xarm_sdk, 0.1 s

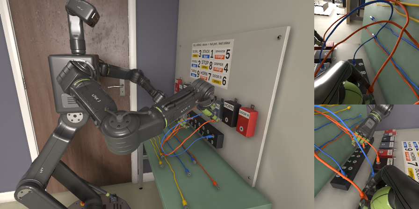R 581 -279 231, 70 -1 -71, 1 100 0, 3, tips 13 34 124, 16 58 125, 6 45 66, -10 42 58, -22 41 53. L 562 -29 91, 71 -2 -70, -1 100 -5, 2, tips 14 -35 125, 16 -59 126, 7 -44 65, -10 -42 58, -21 -41 53. Base. Camera 176 -890 497, 23 93 -29, 97 -24 2
right.set_servo_cartesian([581.5, -279.1, 231.3, 180.0, 44.7, 179.5])
right.set_gripper_position(22)
right.move_thumb(13.0, 33.8, 124.2)
right.move_index(15.9, 58.1, 125.2)
right.move_middle(6.2, 44.7, 65.5)
right.move_ring(-9.7, 42.2, 58.2)
right.move_little(-21.7, 40.9, 52.8)
left.set_servo_cartesian([561.9, -29.5, 90.6, -176.0, 45.1, -176.3])
left.set_gripper_position(14)
left.move_thumb(13.7, -35.1, 125.1)
left.move_index(15.5, -58.9, 126.3)
left.move_middle(6.8, -44.4, 65.4)
left.move_ring(-9.6, -42.4, 57.7)
left.move_little(-21.3, -41.1, 52.7)
base.move(0.0, 0.0, 0.0)

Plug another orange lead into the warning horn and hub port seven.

right.set_servo_cartesian([587.7, -279.6, 229.7, 180.6, 44.7, 180.4])
right.set_gripper_position(0)
right.move_thumb(14.4, 40.0, 122.8)
right.move_index(16.9, 51.7, 123.1)
right.move_middle(6.1, 44.8, 64.8)
right.move_ring(-9.9, 42.1, 57.4)
right.move_little(-21.7, 40.6, 53.3)
left.set_servo_cartesian([577.0, -64.7, 112.2, -179.7, 44.7, -179.4])
left.set_gripper_position(0)
left.move_thumb(15.8, -44.8, 122.0)
left.move_index(16.7, -50.3, 123.9)
left.move_middle(6.8, -44.5, 65.8)
left.move_ring(-9.7, -42.6, 57.7)
left.move_little(-20.8, -41.1, 52.9)
base.move(0.2, 0.0, 0.0)
